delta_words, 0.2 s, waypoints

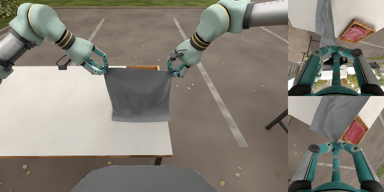R 121 327 465, -34 90 26, -4 -29 96, 0, tips 0 -10 145, 6 5 144, -6 4 144. L -165 314 467, 52 82 24, -73 27 63, 0, tips 0 8 145, 7 -3 145, -8 -3 145. Base. Head 0 45. Camera 1397, 0 71 70, 100 0 0

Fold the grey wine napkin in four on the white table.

R right 2 down 13 away 12 tipnear 1 cw 1 close 1t500507496i493495495m508496495 L right 2 down 14 away 11 tipnear 1 ccw 1 tipright 1t500493496i488505494m512505493 B500501500 E500500
